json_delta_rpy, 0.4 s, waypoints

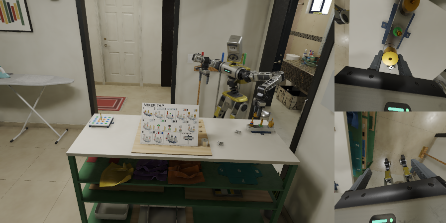R 405 7 262, 0 0 -100, 0 -100 0, 110. L 270 597 155, 0 0 -100, 32 95 0, 40. Base. Camera 1625 1700 927, -40 -81 -44, -90 43 3

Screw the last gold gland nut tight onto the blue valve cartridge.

{"right": {"position": {"x": -0.1, "y": -0.1, "z": 0.0}}, "left": {"position": {"x": 17.7, "y": -3.6, "z": -7.0}, "grip": 0.27}}
